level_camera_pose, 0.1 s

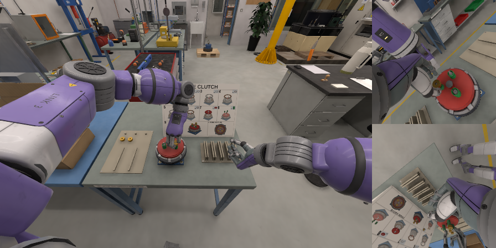R 185 417 292, -38 33 87, -3 93 -36, 14, tips 14 23 124, 24 50 125, 7 52 125, -10 43 56. L -52 442 344, 0 100 0, 26 0 96, 37, tips 15 -21 124, 24 -73 125, 6 -72 125, -10 -40 66. Base. Head 14 45. Camera 1437, 0 70 71, 100 0 0
R546604323462533587497593464014t500500500i500500500m500500500r500500500 L487610336500600500526500596037t500500500i500500500m500500500r500500500 B500500500 E500500

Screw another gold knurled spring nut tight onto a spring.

Ri500500501 L482608338500600500488500599037t499500500
